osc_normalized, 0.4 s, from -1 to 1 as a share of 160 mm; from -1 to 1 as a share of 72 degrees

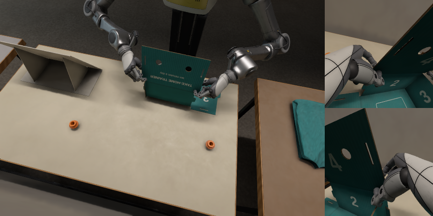R 553 -49 167, 10 78 -62, 93 15 34, 10, tips 17 32 122, 18 70 124, 7 47 80, -11 44 72. L 518 179 152, 2 -85 -53, -100 -4 2, 0, tips 21 -55 119, 19 -73 121, 7 -49 68, -11 -46 60. Base. Camera 989 161 797, -44 -13 -89, -33 94 3

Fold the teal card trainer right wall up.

[0.002, 0.001, -0.001, 0.000, 0.000, 0.000, 0.97, 0.001, 0.018, 0.001, 0.001, -0.043, 0.001, 0.000, 0.000, 0.000, 0.000, 0.000, 0.000, -0.002, 0.061, 0.017, 0.005, -0.006, 0.000, 1.00, -0.009, 0.032, 0.003, -0.006, -0.030, 0.001, 0.000, 0.000, 0.000, 0.000, 0.000, 0.000, 0.000, 0.000, 0.000]
